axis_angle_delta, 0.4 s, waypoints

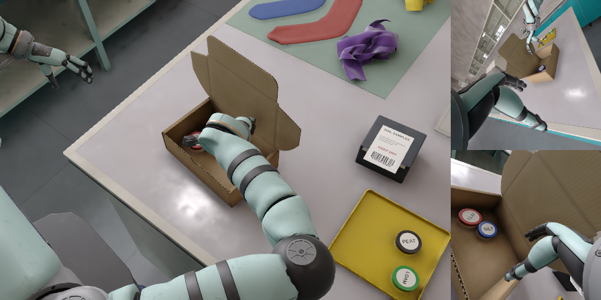R 533 -62 119, 4 2 -100, 92 39 5, 77, tips 13 -5 104, 18 85 106, 3 85 105. L 358 320 193, 14 -15 -98, -69 69 -21, 78, tips 13 6 105, 17 -85 105, 4 -84 105. Base. Camera 140 -480 924, 37 44 -82, 71 -70 -6

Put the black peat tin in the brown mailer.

right position: -1.6 -15.2 0.6; rotation: -0.91 0.25 0.33 0.1; gripper: 7.8; thumb: 0.0 0.0 0.0; index: 0.0 0.0 0.0; middle: 0.0 0.0 0.0
left position: 0.0 0.0 0.0; rotation: 0.86 -0.48 0.18 0.1; thumb: 0.0 0.0 0.0; middle: 0.0 0.0 0.0
base: 0.0 0.0 0.0
